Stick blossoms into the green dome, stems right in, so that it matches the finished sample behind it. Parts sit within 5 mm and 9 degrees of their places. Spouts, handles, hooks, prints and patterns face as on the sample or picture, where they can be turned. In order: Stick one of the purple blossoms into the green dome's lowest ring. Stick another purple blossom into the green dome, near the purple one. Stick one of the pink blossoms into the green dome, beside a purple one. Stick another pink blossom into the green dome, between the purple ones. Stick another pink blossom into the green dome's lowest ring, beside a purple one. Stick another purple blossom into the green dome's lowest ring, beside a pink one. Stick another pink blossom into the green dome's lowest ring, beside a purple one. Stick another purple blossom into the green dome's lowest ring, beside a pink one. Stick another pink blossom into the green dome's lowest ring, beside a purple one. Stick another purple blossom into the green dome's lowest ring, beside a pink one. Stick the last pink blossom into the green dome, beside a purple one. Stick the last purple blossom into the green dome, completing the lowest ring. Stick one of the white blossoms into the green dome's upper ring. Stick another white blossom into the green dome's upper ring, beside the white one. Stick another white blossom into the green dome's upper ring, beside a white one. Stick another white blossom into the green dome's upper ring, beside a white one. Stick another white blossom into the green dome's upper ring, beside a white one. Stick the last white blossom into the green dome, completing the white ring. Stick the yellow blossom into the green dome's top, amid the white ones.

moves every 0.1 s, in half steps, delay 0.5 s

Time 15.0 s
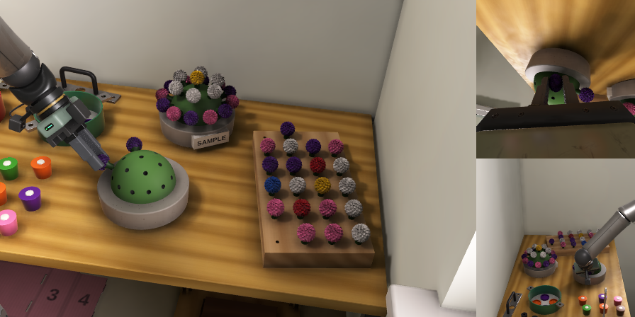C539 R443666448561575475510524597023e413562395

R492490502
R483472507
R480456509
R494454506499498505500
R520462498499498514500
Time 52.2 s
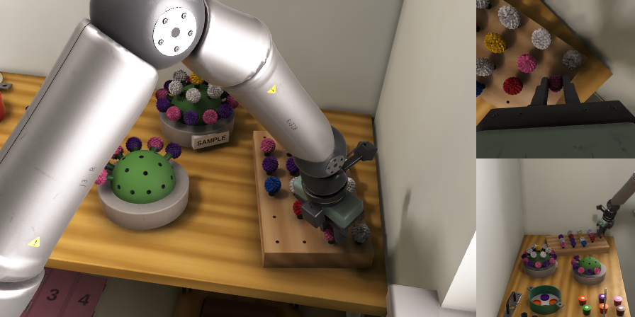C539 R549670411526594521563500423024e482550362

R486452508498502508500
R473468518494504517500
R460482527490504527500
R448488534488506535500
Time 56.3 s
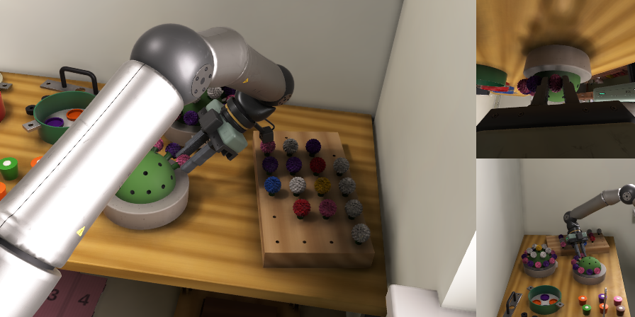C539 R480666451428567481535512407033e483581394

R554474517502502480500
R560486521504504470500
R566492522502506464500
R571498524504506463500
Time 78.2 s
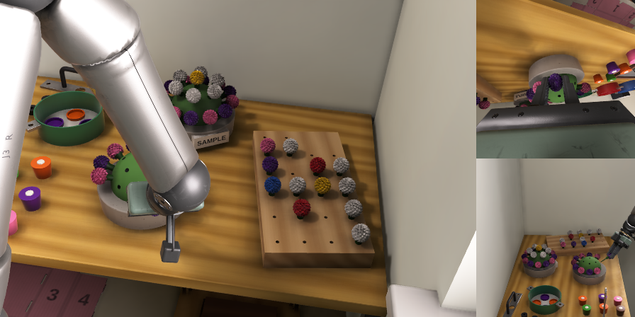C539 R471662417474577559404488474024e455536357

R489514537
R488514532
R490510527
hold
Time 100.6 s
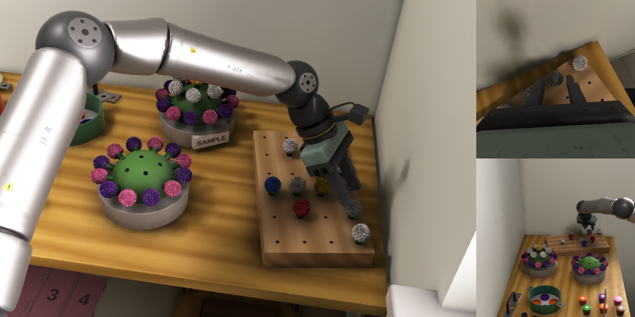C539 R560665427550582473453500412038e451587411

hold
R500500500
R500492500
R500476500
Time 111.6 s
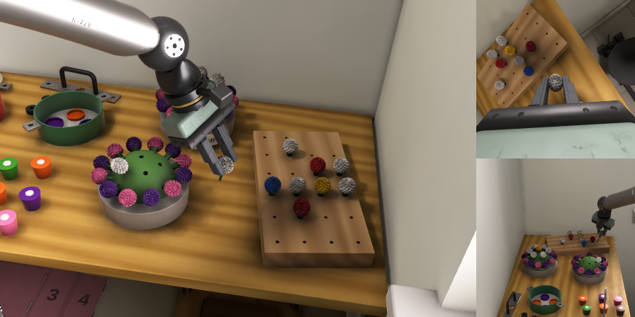C539 R495643423540592496438524425024e402550378

R470514504
R491504501
hold
hold
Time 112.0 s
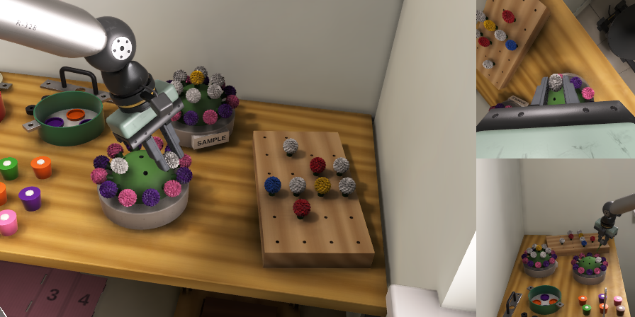C539 R474646426533594506432528432024e394548369

R499508505
R495516512
R495520515
R495524515
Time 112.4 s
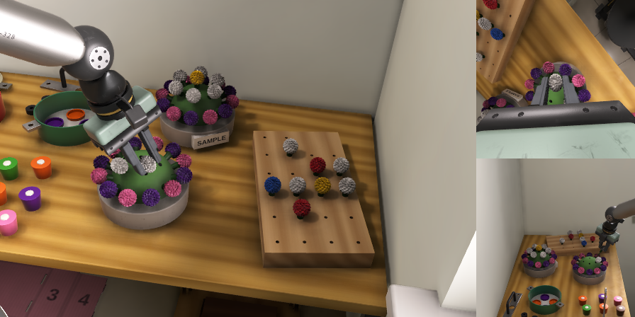C539 R468648427531595508430529434024e392548368

R493530520
R492532523
R492528518
R495522515
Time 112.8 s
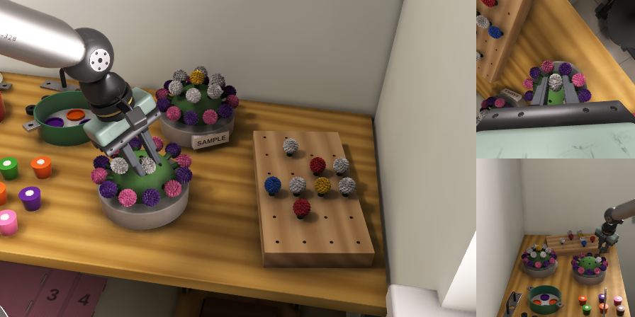C539 R468650428531595508430529434024e392550370

R496514509
R497510506501498502505
hold
hold
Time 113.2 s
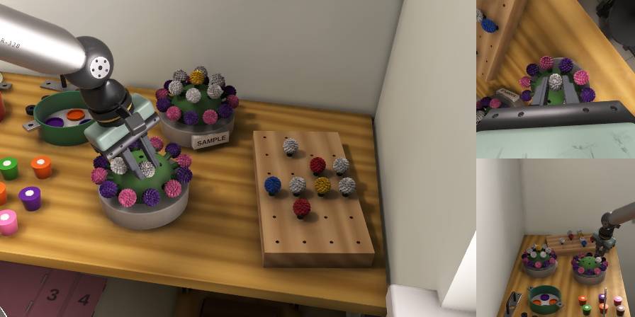C539 R466656432531595508431529434024e392553375

R496508505500500500500
hold
hold
R498506504501498502515
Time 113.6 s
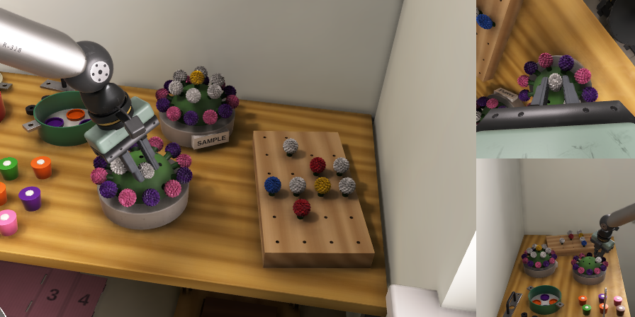C539 R466657433531595508431529434024e392554376

R498502501
R500496500
R499486498
R493468500
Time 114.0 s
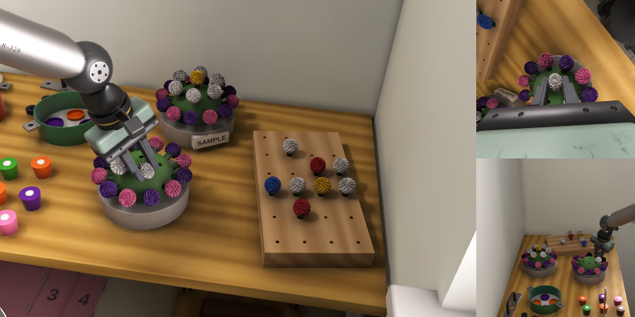C539 R466657433532594508431529434023e391554376

R492450498
R515452498497500499500
R547466501495498499500
R575482506489494497500
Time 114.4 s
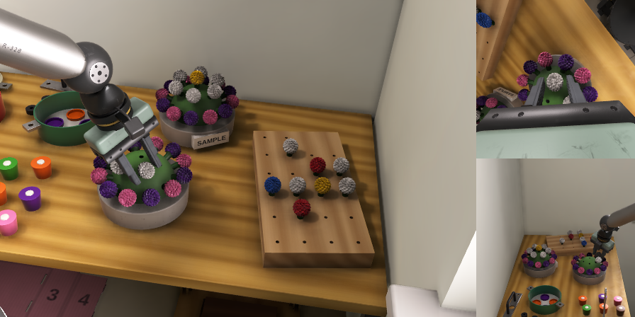C539 R466657433531595509431529434038e392553375

R591492505486492496500
R601504511486492496500
R606510513486492496500
R608514512486490496500
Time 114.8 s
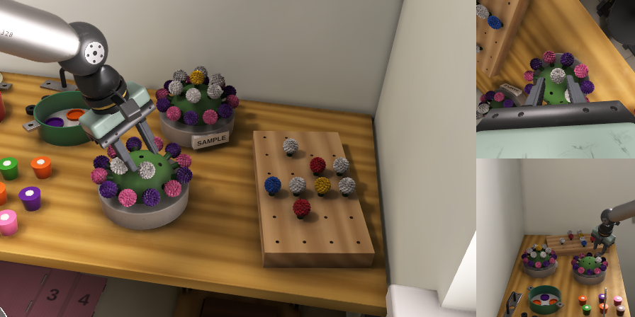C539 R468647433532595507431528433038e393550372

R608518512486490496500
R606520513486492496500
R606522513486492496500
R606522513486492496500
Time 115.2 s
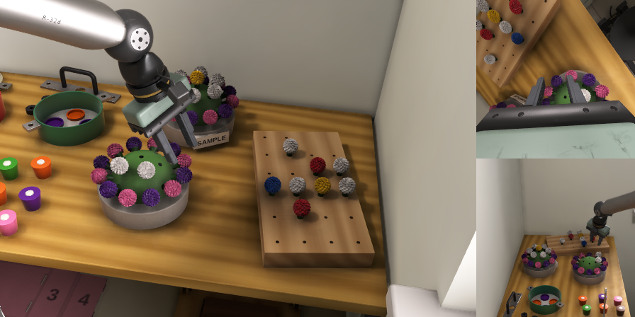C539 R488646435534594500436523427038e406554385

R606522513486492496500e575556547
R606524513486490496500e577560541
R604524512486490496500
R603522510487492498500
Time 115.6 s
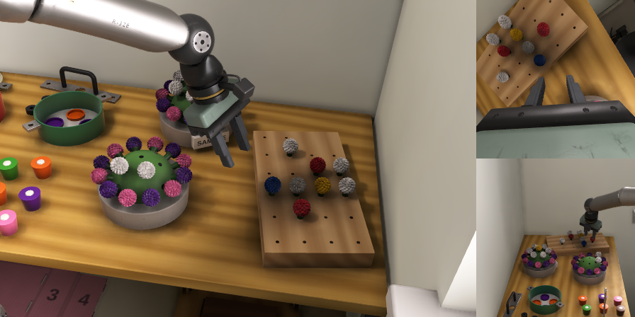C539 R512650438536593492442516420038e422563398

R597522511487492498500
R584520509489494497500
R564516507495496499500
R534508503497498499500
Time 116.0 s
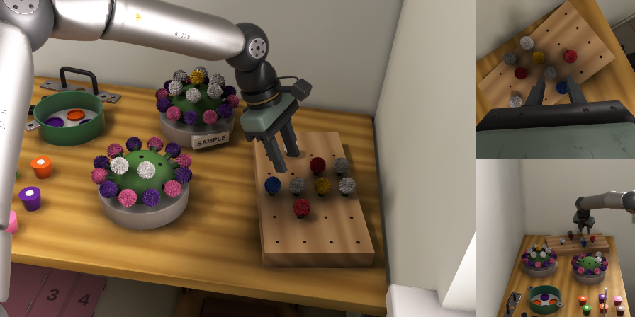C539 R536656440539591484447508415038e440576408

hold
hold
hold
R506522499
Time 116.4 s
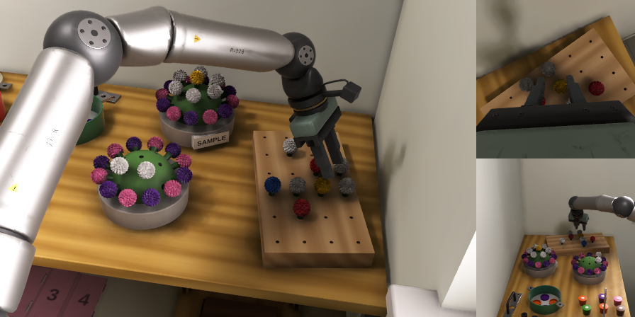C539 R556660442541588478452500412038e457588410

R510544497
R510544494
R507530496
R503518498
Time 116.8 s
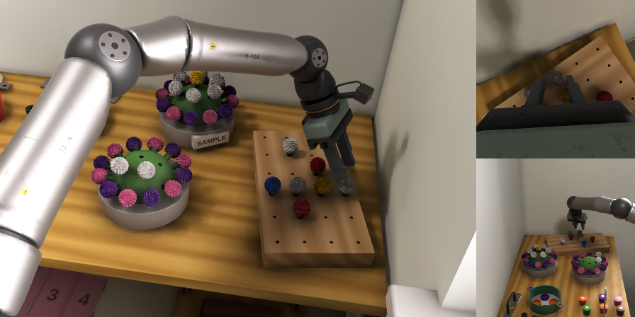C539 R558661442541588477452500412038e458589410

R502510499500498500482
R500504500
R500502500
R500498500
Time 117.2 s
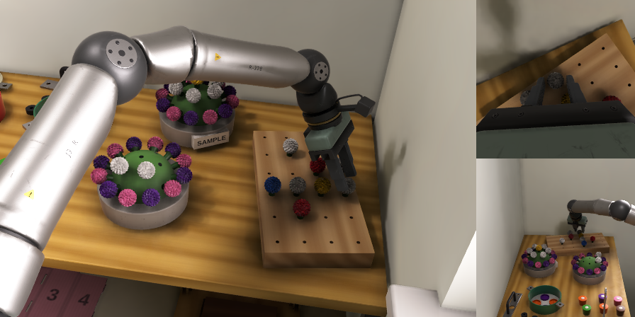C539 R560668442541588477452500412038e461593411

R500492500
R500474500
R500458500500500500496
R500446500
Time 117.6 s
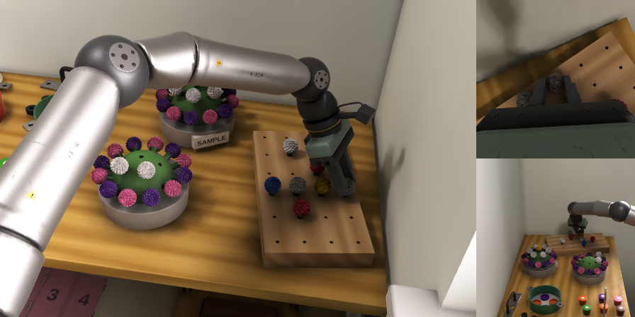C539 R560670441541588478453500412026e461594411

R498440501
R486432504502500503500
R471428505503498510500
R447434505503498517500e478454482
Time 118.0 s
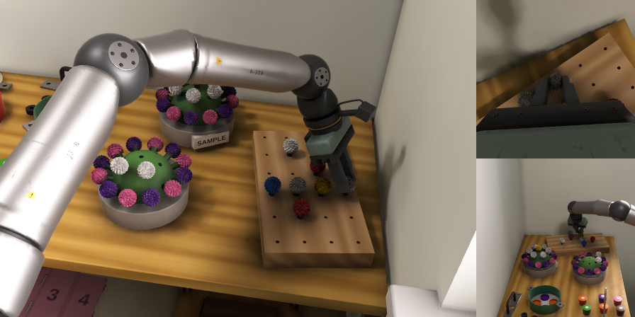C539 R560666441541588478453500412024e460591410

R426448503503496521500
R407462503504494523500
R397472502506494522500
R388484502506496522500
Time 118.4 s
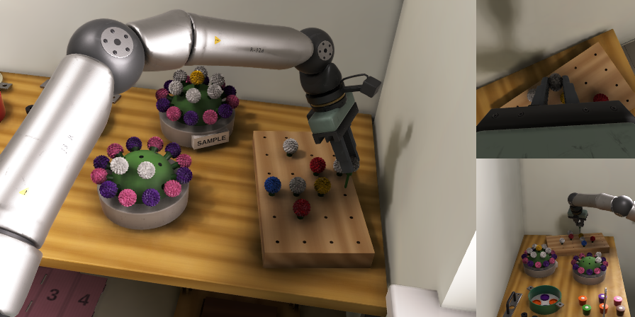C539 R558652442540589479453500412024e459582407

R384494500504496523500
R386500499506494522500
R386504499507494524500
R385508497507494524500e457464469
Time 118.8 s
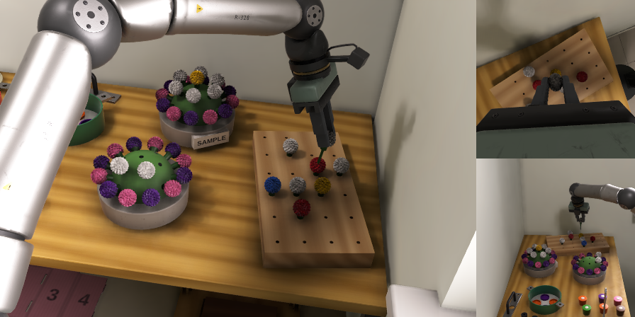C539 R541642443526595483457496410024e450570402

R388514498507494524500
R392518497506496522500
R402522494508496521500
R418526494506496518500
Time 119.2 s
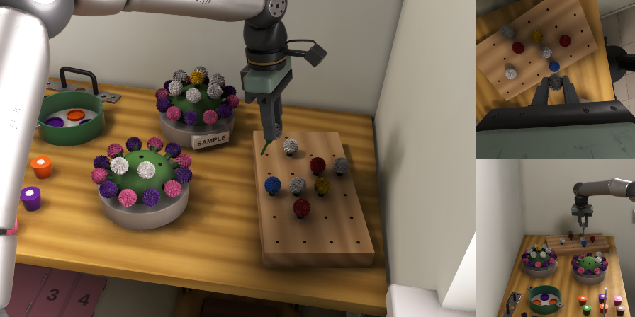C539 R516641443511599489462494408024e439559395

R436526493504496511500
R466518497501498506500
hold
R500500500
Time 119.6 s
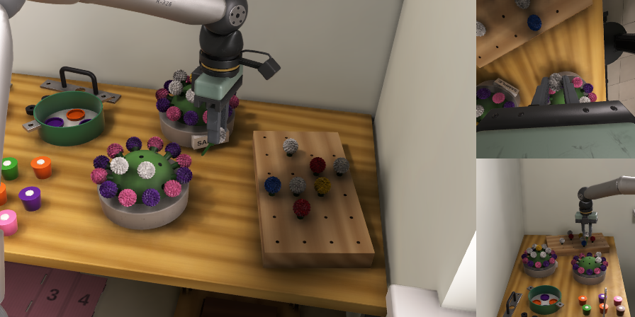C539 R491644442494600494467492406024e431552388

hold
hold
hold
R494508501
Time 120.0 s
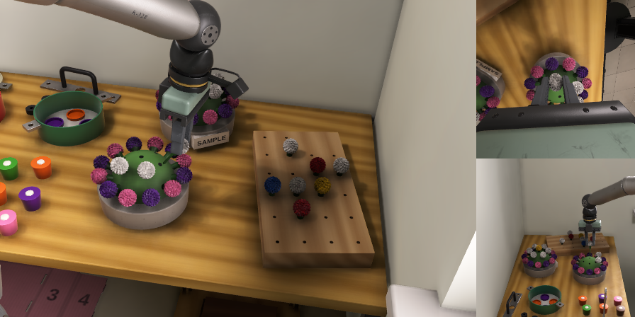C539 R480648441487599496469492405024e430550386

R488516503
R484522505
R481524504
R477530504
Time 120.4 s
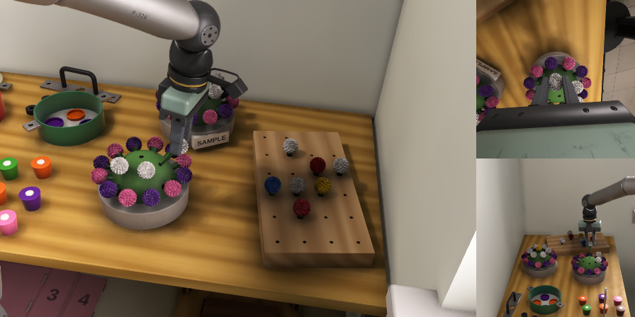C539 R480648441487599496469492405024e430550386

R475534505
R480530505
R483524503501500502500
R489514502
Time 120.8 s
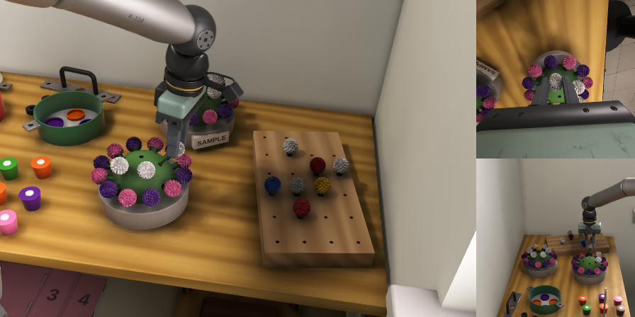C539 R478651441487599496469492405024e428551387

hold
hold
hold
R494506501498500501514
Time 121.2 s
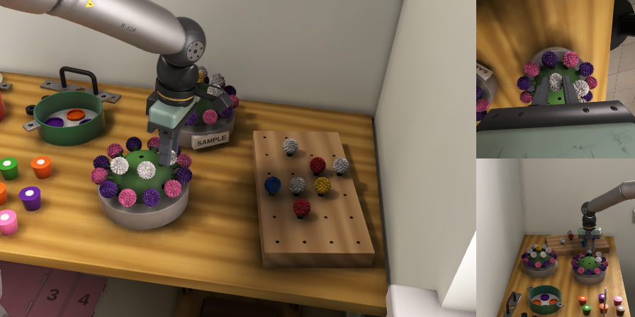C539 R474657442487599496469492405024e427552388

R496502500
R498498501
R503488501
R504468500
R510450501
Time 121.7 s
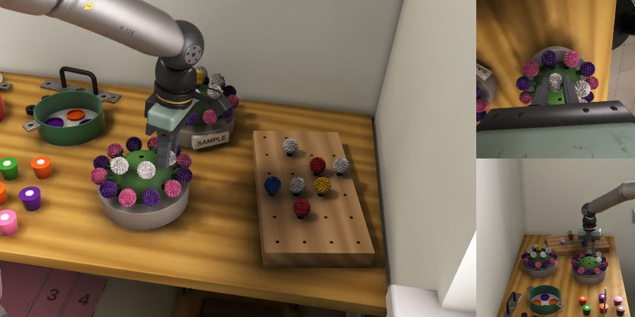C539 R474657442487599497469493405024e427553389

R534454506502498499500
R558472513501496495500e519508512
R582490515500494493500e528522528
R597502516501492490500
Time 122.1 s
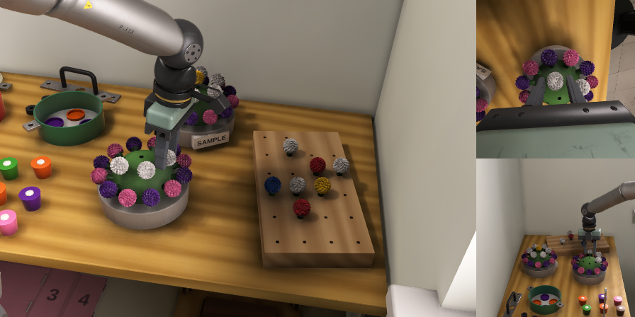C539 R473656442487599496469492405038e427552387

R605510518500492488500
R608514519502492487500
R609518521502492487500
R610520520500492488500
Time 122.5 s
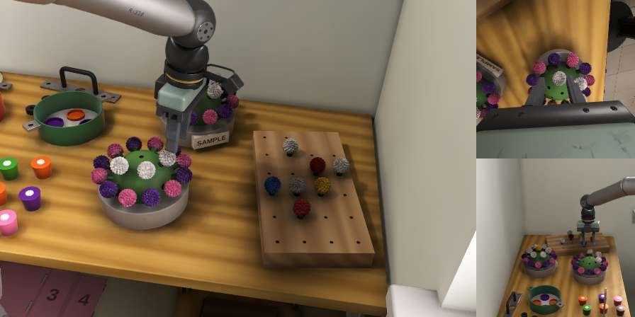C539 R483647444489599497471494405038e431553389

R609522521500492488500
R608522519502492487500
R608524519502492487500
R606524520500492488500e568566518
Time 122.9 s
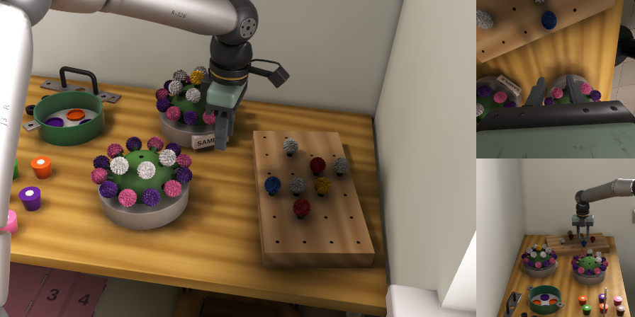C539 R506649448498600497476496403038e443561397

R603524519500492488500e568568514
R598522518500492488500e571566503
R584520514501492490500e564562500
R564516511
